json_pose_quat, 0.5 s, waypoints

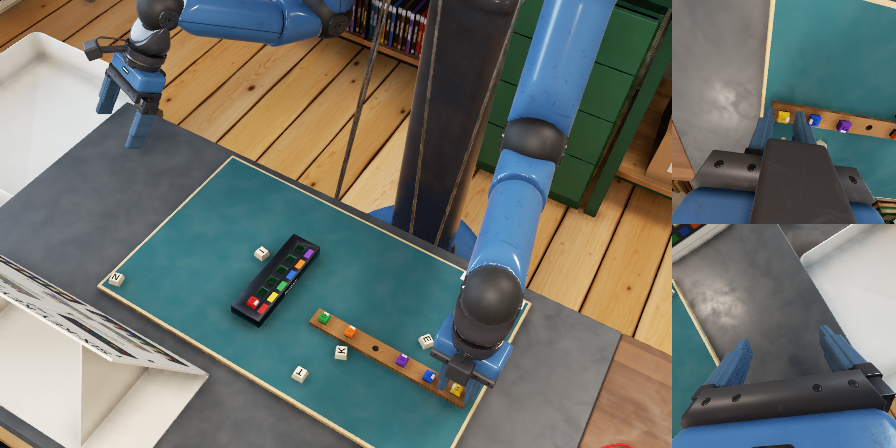R 434 -406 95, 43 -18 -89, -34 -94 3, 94. L 537 307 35, 0 0 -100, -1 -100 0, 30. Base. Camera 1120 386 1015, -58 -30 -76, -52 85 6
{"right": {"position": [0.434, -0.406, 0.095], "rotation": [0.054, 0.957, -0.165, 0.233], "gripper": 0.094}, "left": {"position": [0.537, 0.307, 0.035], "rotation": [0.000, -1.000, 0.003, -0.002], "gripper": 0.030}, "base": [0.000, 0.000, 0.000]}

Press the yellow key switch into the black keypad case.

{"right": {"position": [0.434, -0.406, 0.096]}, "left": {"position": [0.537, 0.307, 0.039], "rotation": [0.000, -1.000, 0.003, -0.003], "gripper": 0.000}}
